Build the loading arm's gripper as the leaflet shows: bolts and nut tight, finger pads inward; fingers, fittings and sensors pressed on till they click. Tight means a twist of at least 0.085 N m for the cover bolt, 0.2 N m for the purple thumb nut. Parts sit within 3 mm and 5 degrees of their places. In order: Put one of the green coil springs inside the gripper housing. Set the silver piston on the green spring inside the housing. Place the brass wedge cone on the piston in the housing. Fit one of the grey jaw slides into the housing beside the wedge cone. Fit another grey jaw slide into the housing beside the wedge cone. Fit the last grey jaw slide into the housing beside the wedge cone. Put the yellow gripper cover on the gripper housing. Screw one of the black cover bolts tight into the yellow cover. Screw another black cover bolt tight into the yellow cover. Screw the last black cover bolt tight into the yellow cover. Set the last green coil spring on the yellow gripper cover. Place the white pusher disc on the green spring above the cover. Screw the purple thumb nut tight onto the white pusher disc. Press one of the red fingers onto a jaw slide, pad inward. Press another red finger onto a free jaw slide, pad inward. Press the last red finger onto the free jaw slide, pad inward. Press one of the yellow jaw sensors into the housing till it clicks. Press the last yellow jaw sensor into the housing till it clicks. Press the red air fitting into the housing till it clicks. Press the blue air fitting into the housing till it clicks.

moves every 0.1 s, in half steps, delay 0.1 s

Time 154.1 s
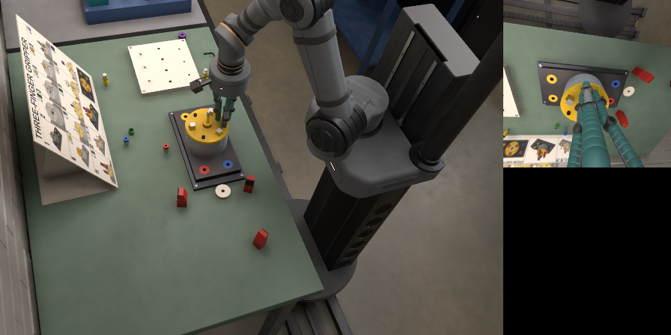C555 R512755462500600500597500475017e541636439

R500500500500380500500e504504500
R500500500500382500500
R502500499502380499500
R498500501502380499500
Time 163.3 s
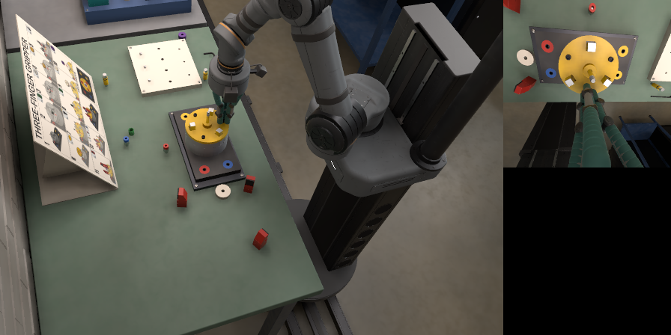C555 R512755462500600500414500551007e540635439

R500500500498620501500
R500500500498620501500
R500500500500620500500
R500500500500620500500
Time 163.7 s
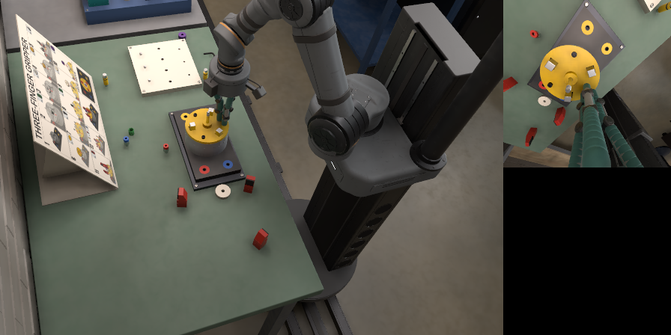C555 R512755462500600500486500599007e541636439

R500500500500622500500
R500500500500620500500
R500500500500618500500
R500500500500620500500e507506496
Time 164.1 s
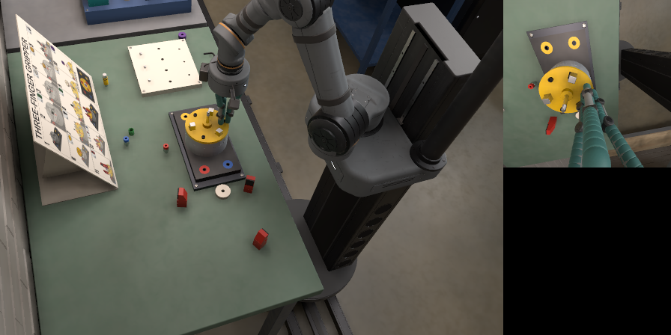C555 R512755462500600500569500573007e541636439

R500500500500620500500
R500500500501620502500
R500500500501618502500
R500500500500620500500
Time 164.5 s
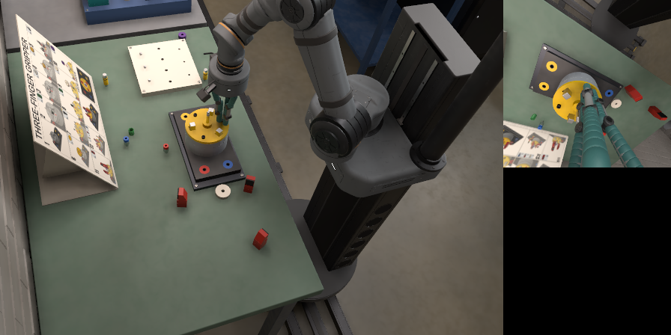C555 R512755462500600500598500481007e541636438

R500500500500620500500
R500500500500620500500
R500500500500620500500
R500500500500622500500
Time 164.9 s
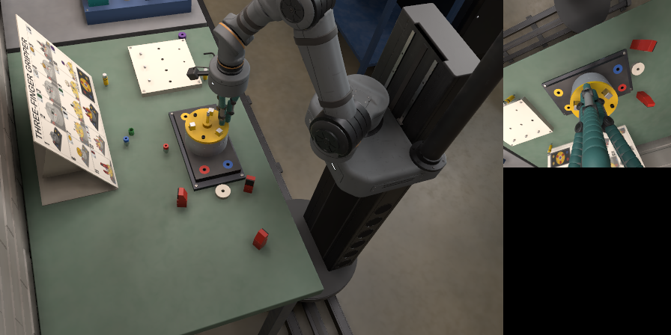C555 R512755462500600500556500417007e541636438

R500500500500620500500
R500500500500618500500
R500500500500612500515
R500500500500570500509
